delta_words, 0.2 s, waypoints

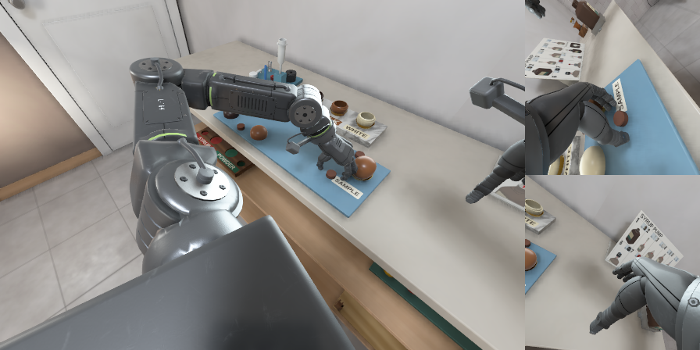R 332 238 182, 0 100 0, 88 0 47, 81, tips 13 -10 103, 18 89 104, 3 90 105, -11 90 102, -24 88 86. L 185 416 358, 10 98 17, -88 0 48, 48, tips 13 -8 105, 20 -69 105, 5 -69 105, -8 -34 55, -18 -33 50. Base. Camera 444, 0 77 64, 100 0 0

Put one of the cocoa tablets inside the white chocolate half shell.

R near 1 tipaway 0 L down 3 near 1 tipaway 0 close 5t500497500i500503500m500502500r500500500l500500499 B500499500
